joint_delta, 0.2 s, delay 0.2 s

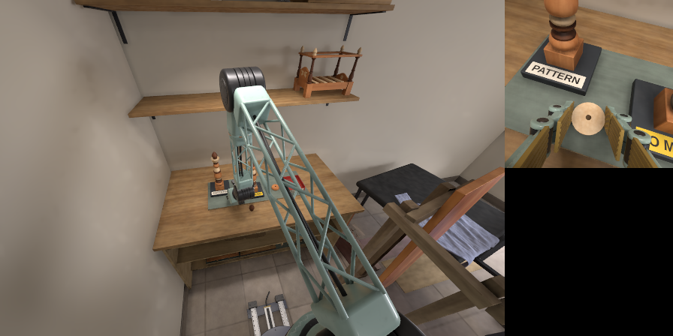R joints -10 62 121 0 -43 0, 854 137 57, 64 10 -76, 16 -99 0, 52. Torso joints 334. Base. Camera 64 191 934, 76 -17 -63, -22 -98 0

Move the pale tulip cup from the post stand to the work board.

R500501498499504501518 B500500500
